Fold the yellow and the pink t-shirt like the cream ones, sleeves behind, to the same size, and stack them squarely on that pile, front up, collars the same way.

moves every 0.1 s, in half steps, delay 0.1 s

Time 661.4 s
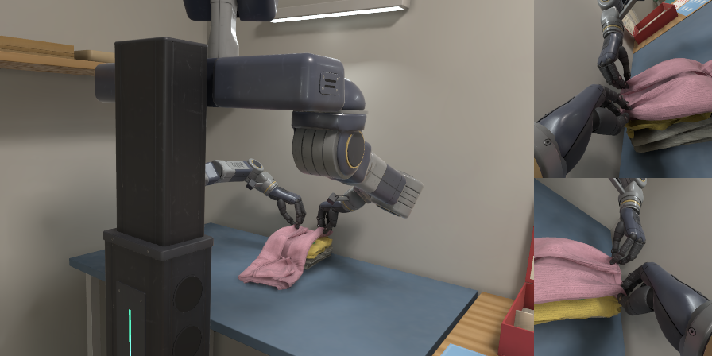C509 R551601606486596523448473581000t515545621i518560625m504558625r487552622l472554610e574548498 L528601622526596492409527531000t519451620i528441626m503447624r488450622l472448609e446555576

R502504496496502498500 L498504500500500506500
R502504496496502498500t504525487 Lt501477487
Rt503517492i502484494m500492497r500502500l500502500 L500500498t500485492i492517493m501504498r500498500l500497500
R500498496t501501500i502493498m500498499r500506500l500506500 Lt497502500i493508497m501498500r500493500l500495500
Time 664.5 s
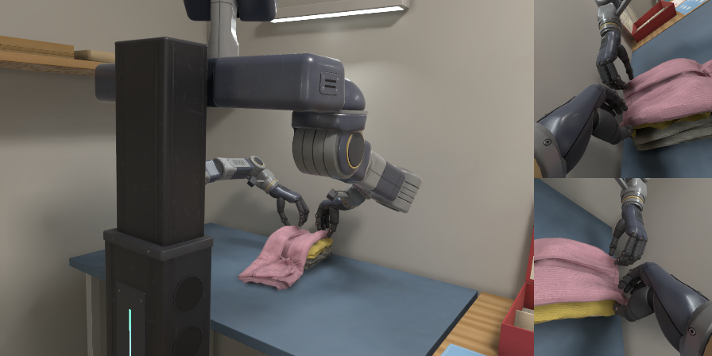C509 R552598606487597520448476582029t514525625i521569625m504569626r487570622l472572610e575545498 L527598623523597492408525531030t515475624i521431625m504430625r488430622l472428609e446553577

R500474496 L500472496
R500474494498504500500e510480500 L498474496502496502500
R500474490498508500500 L496476494502492504500
R498474486498508498500 L492476492500490502500
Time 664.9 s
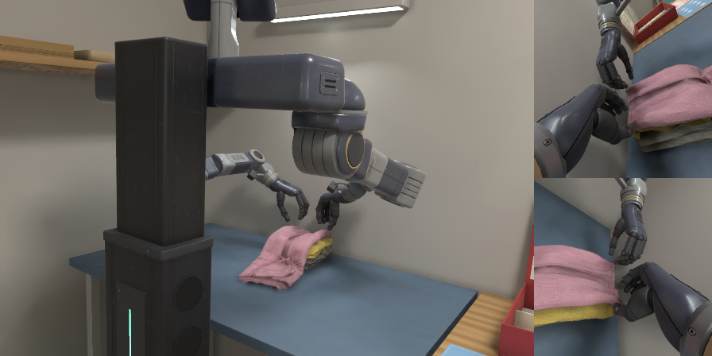C509 R552593605488597520450477584029t514525625i521569625m504569626r487570622l472572610e578541497 L527593623522597493407523529030t515475624i521431625m504430625r488430622l472428609e443552578

R498478482498508498500 L488476490500490502500
R498480478498508500500 L484478490500490502500e472496498
R498482476498508500500 L484480490502490502500
R498484480498508500500 L486484490502492502500
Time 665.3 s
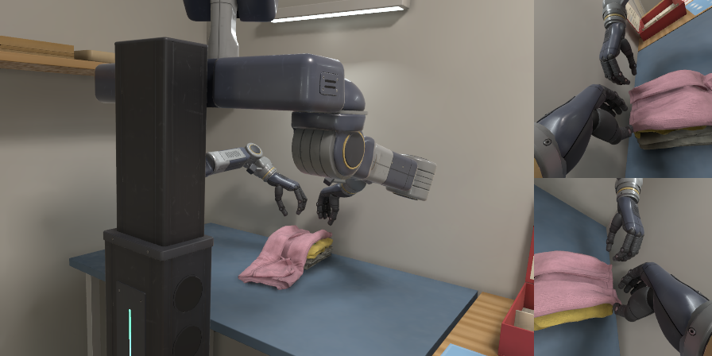C509 R551588602490598519456479587029t514525625i521569625m504569626r487570622l472572610e583537493 L524588621521598495405522522030t515475624i521431625m504430625r488430622l472428609e436553577

R498488484500506500500 L490490492500494502500
R500494490 L494494494
hold
hold
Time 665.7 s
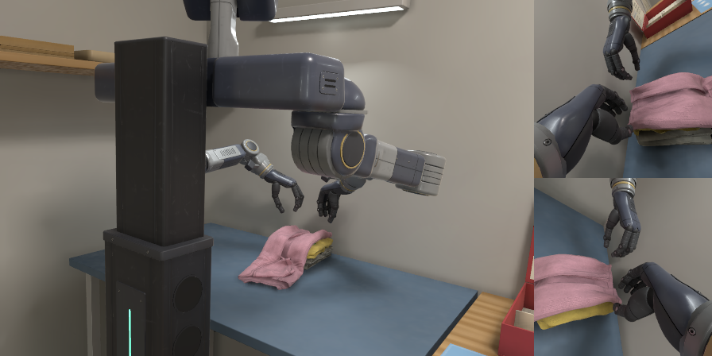C509 R551587599491598519459479589029t514525625i521569625m504569626r487570622l472572610e585536492 L522587620520598496404521518030t515475624i521431625m504430625r488430622l472428609e434553576

hold
B499500500
B490500500
B477500500
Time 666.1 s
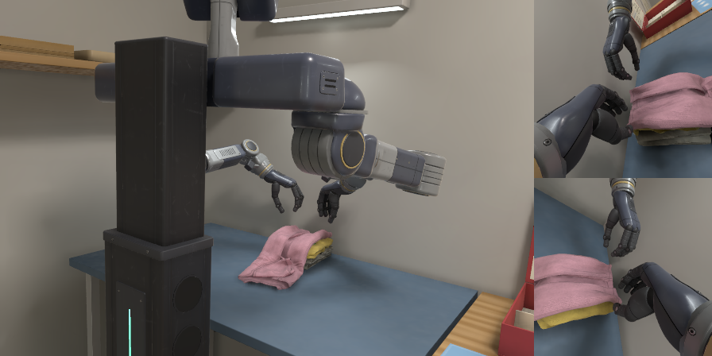C509 R551587599490598518458479589029t514525625i521569625m504569626r487570622l472572610e584536490 L522587620520598496404521518030t515475624i521431625m504430625r488430622l472428609e433553575

R496494490500500498500 B468500500
B470500500
B482500500
hold
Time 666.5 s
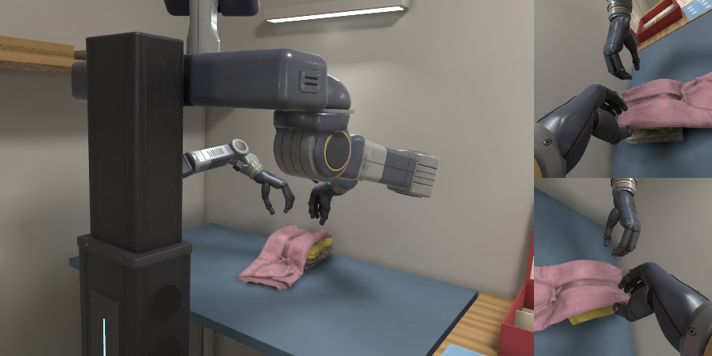C509 R542585587492598519458479588029t515525625i521569625m504569626r487570622l472572610e577535481 L512585608521598497404521519030t515475624i521431625m504430625r488430622l472428609e425553565

hold
R508508508
hold
hold
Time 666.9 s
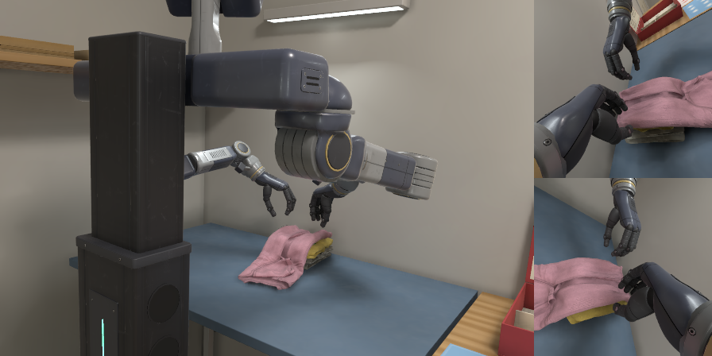C509 R544588590491598518458480589029t515525625i521569625m504569626r487570622l472572610e577535482 L515587611520598496404521518030t515475624i521431625m504430625r488430622l472428609e426553566

hold
hold
hold
hold
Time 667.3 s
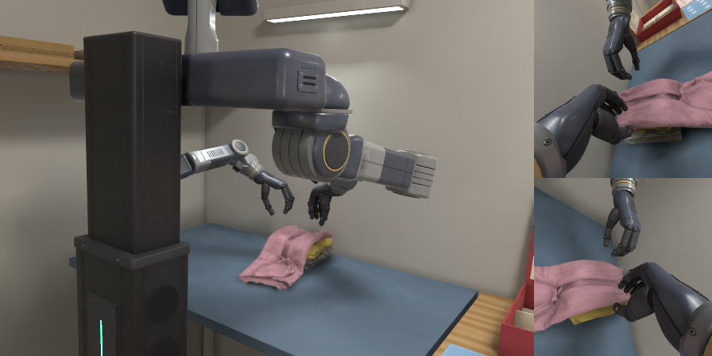C509 R543587589491598518458480589029t515525625i521569625m504569626r487570622l472572610e577535482 L514587610520598496404521518030t515475624i521431625m504430625r488430622l472428609e426553566

R498496492500502500500t500499500m500501500 L496496492500498500500t500502500i500498500m500499500r500498500l500498500
R496492482500504500500t500491500i500509500m500509500r500509500l500509500 L490492484500494500500t500510500i500490500m500490500r500490500l500491500
R494490474500508502500t501486500i500513500m500513500r500512500l501510500 L486490478500490500500t500513500i500487500m500487500r500488500l500488500
R492488470500510502500r500511500l501509500 L484488476498486502500r500490500
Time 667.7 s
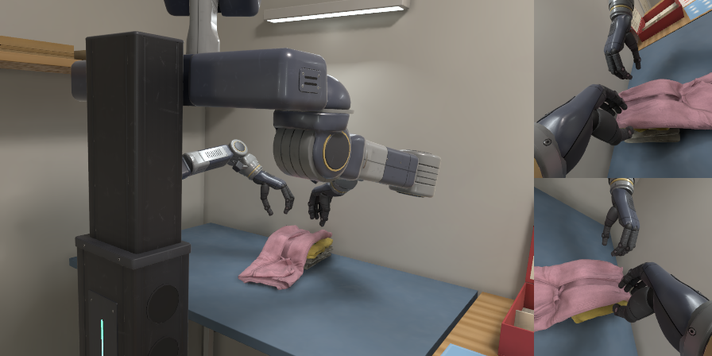C509 R542585585491598518463480590049t515515625i521579626m504579626r487579622l473580610e580534479 L512585607520598497403521513050t515485624i521421625m504420625r488420622l472418610e422555564

R492488466498512502500l500506499 L480488472498484502500
R490490462498514502500 L478490466498482502500m500499500
R488492458498514504500e518470480 L476492462498478502500
R486492454498514504500l500501500e516464482 L474492460498476502500
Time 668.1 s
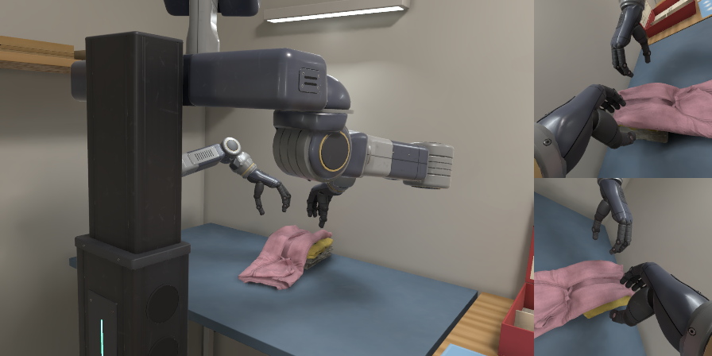C509 R540584577491598518473481594056t515511625i521582625m504582626r487582622l473584609e584527474 L507584600519598498402519497056t515489624i521418625m504417625r487418622l472416609e413559559

R484492454496516504500e514470480 L474492458498478502500e460512472
R482494456496518504500e510480484 L476494458496478502500e462512472
R478498460498516504500e508488486 L476496458496476502500e468516470
R476500460498516504500e506496490 L476498458496476502500e470518466
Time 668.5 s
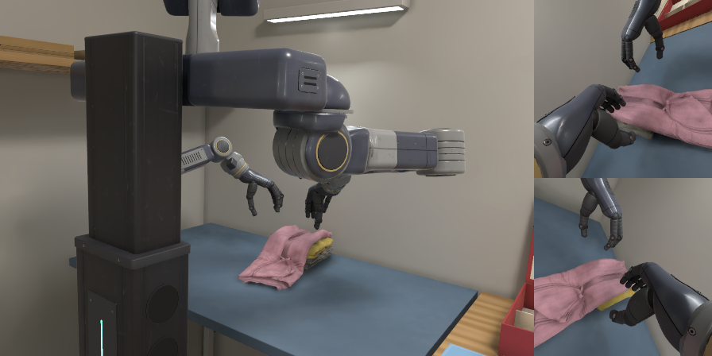C509 R536583569491598517483482597057t515511625i521582625m504582626r487582622l473585609e587522470 L502583592518598499403518481056t515489624i521418625m504417625r487418622l472416609e405563552

R476500460496514504500 L476500456498478502500e474518466
R474504460496512502500 L478502452498480502500e476520464
R470510460498510502500 L478506450496480500500e480524460
R470514458498510502500 L478510448496478500500e484528454
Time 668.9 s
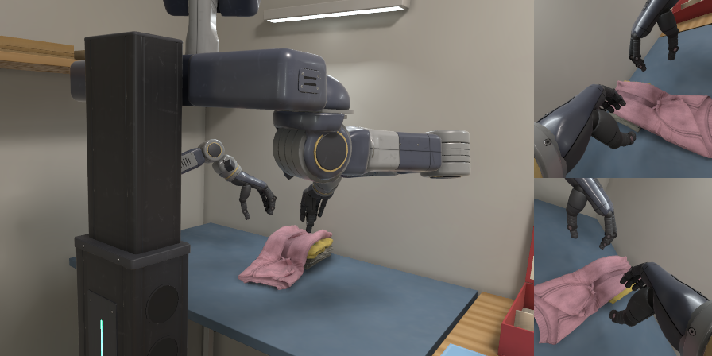C509 R531584561491598516493483598057t515511625i521582625m504582626r487582622l473585609e588524467 L496584582518598500408517464056t515489624i521418625m504417625r487418622l472416609e399568542

R470516458496510502500 L480514444496478502500e488530450
R470518458498510504500 L482516442496480502500
R470522460498510504500 L484520444498480502500
R474526464498510502500 L486524446498480502500
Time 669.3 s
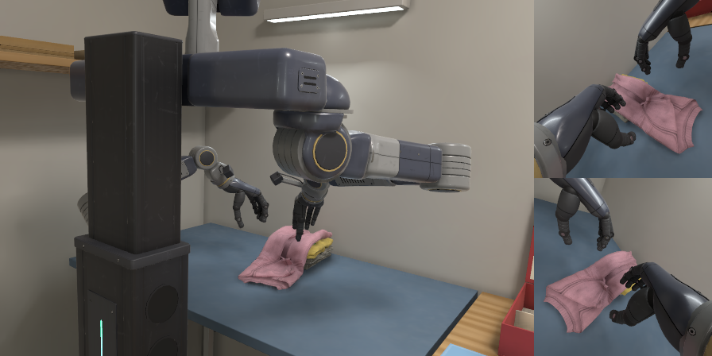C509 R523589551490598515503485599057t515511625i521582625m504582626r487582622l473585609e588532466 L492588569517599501416515447056t515489624i521418625m504417625r487418622l472416609e397575529

R476526468498510502500 L488524450496478502500
R478526472496510502500e492526504 L490526454496478502500e502522446
R482528478496510502500e492522506 L492528462496480502500e490506462
R488530484498508500500 L494528470498482502500e482494480
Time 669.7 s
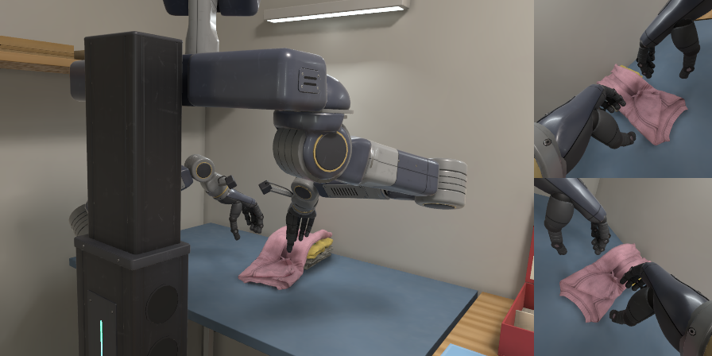C509 R519595546489598514510487599057t515511625i521582625m504582626r487582622l473585609e586539466 L490594560516599501425513435056t515489624i521418625m504417625r487418622l472416609e396580517

R490534488500504500500 L496532478498488500500e474482494
R490538490 L496536482e468474504
R494538492 L496540486e468470508
R494538494 L498542490e474472512
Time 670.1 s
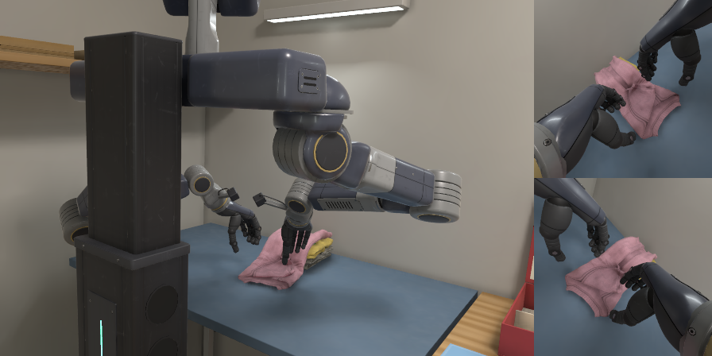C509 R518603544489598514512488599057t515511625i521582625m504582626r487582622l473585609e584545465 L490602557516599501429512431056t515489624i521418625m504417625r487418622l472416609e390575516

R496536496 L498540492e480474516
R496532496 L500536494e486480518
R498522498 L500526496e492484518
R498514498 L498518496e496488512
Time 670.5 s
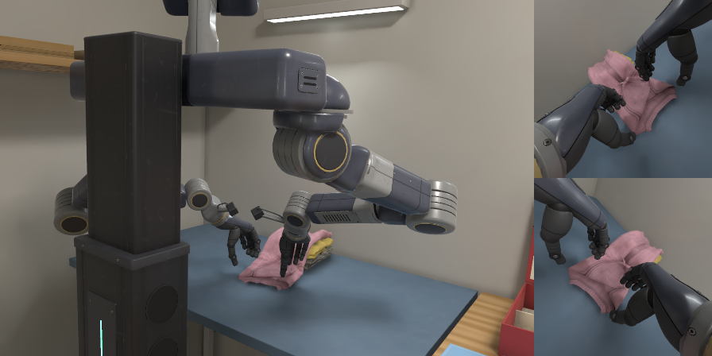C509 R517610543489598514512488599057t515511625i521582625m504582626r487582622l473585609e583549465 L489610556516599501429512431056t515489624i521418625m504417625r487418622l472416609e386570520

R500508498 L500508496e500494508
Le502500504
hold
hold
hold
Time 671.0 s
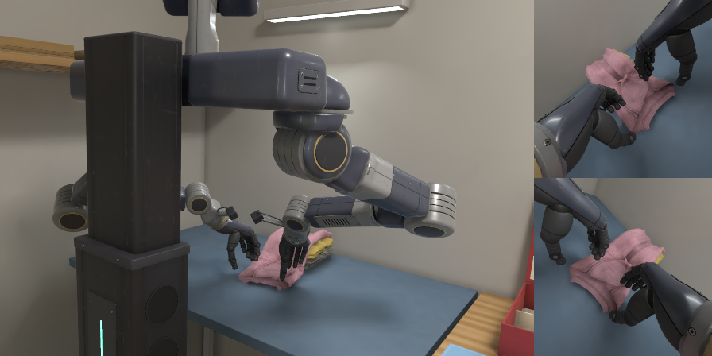C509 R517611543489598514512488599057t515511625i521582625m504582626r487582622l473585609e583550465 L490611555516599501429512431056t515489624i521418625m504417625r487418622l472416609e385569520

hold
hold
R500498500
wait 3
R498504498 L500504498e502496508
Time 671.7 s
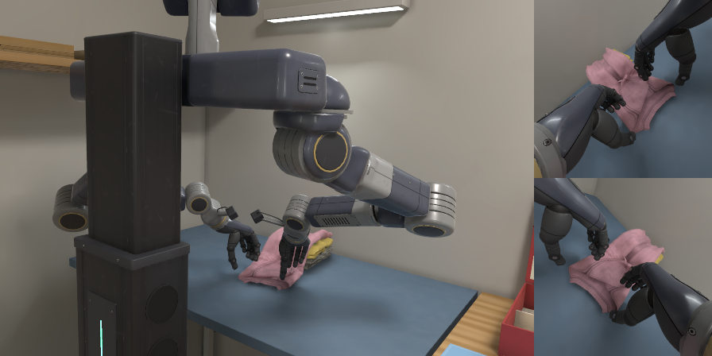C509 R517611544489598514512488599057t515511625i521582625m504582626r487582622l473585609e583550465 L490611555516599501429512431056t515489624i521418625m504417625r487418622l472416609e385569520

R500508498 L500508498e500492512
R500512500 L500512500500498502500e500494514
R500514500 L502514500e502496514
R500514500 L504514498e502496514
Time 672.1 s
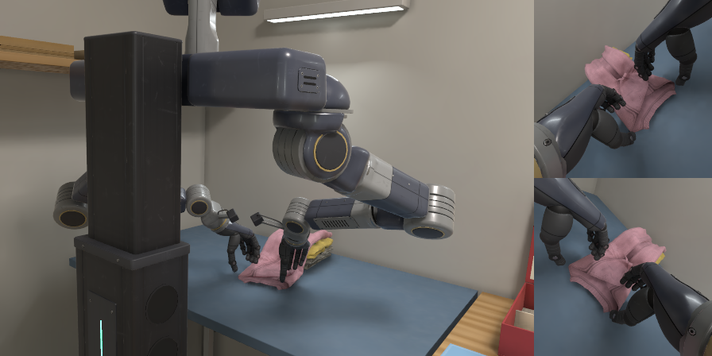C509 R517614544489598514512488599057t515511625i521582625m504582626r487582622l473585609e582551464 L490614556515599501429511430056t515489624i521418625m504417625r487418622l472416609e385568523

R500514500 L502514498e500494512
R500514500 L502514500502500500500e500494512
R500514500 L502514500e502496514
R500512500 L502512498e502496514
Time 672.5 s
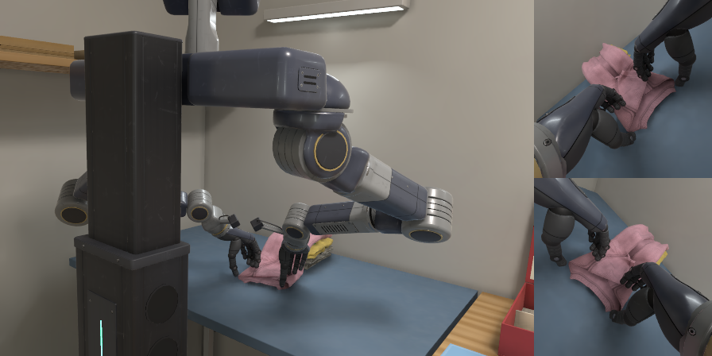C509 R517617545489598514512488599057t515511625i521582625m504582626r487582622l473585609e581553464 L490617556515599501429512430056t515489624i521418625m504417625r487418622l472416609e386567526

R500508500 L502508498e500494512
R500504498 Le500496508
hold
hold
